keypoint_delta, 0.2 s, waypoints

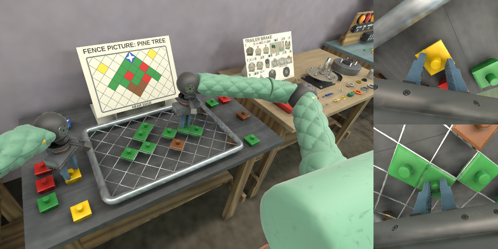R 36 651 753, 1 100 -1, -87 0 -50, 16. L -362 672 496, 1 100 0, -20 0 -98, 36. Base. Camera 710, 5 65 76, 100 -7 0

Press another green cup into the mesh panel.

R500496499515500512481500491 L501499500505500534491500464 B500500500
